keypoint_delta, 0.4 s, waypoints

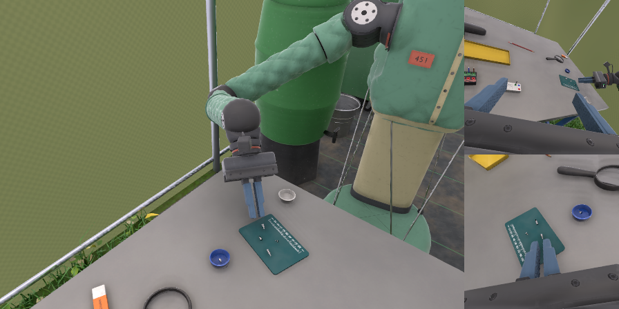R 52 519 485, 15 67 -73, -98 0 -21, 7. L 490 379 355, -89 32 -33, -41 -24 88, 110. Camera 563, 0 60 80, 100 0 0

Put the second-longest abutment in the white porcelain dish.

R515525498509500502490500498 L500500500
